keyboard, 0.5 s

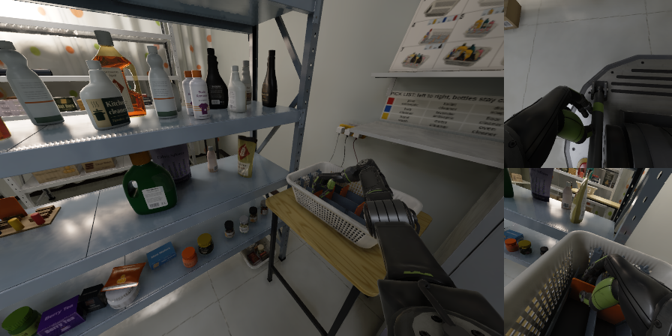R 306 477 628, -38 92 -11, -55 -13 82, 16, tips 15 32 124, 23 63 125, 7 63 125, -10 41 60, -22 40 54. L -180 967 -141, 56 82 -4, 73 -52 -44, 17, tips 15 -30 124, 23 -62 125, 6 -63 125, -10 -41 66, -21 -39 60. Base. Head -29 29. Camera 1287, 0 48 88, 100 0 0

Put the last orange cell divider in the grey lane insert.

R> a4 r41 s2 ring 0 -2 6 little 1 -1 3 L> x1
